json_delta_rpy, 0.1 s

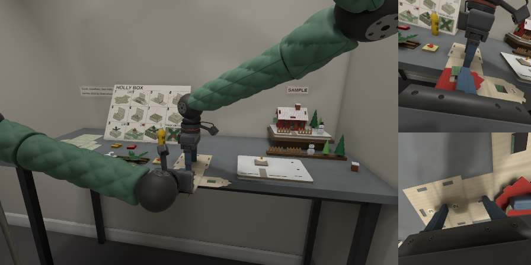R 657 -248 13, 0 0 -100, -100 -1 0, 80. L 556 -242 28, 97 1 -25, 1 -100 0, 0. Base. Camera -32 -415 334, 94 19 -28, 20 -98 0

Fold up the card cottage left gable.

{"left": {"position": {"x": -5.1, "y": -0.1, "z": -1.4}, "grip": 0.01}}
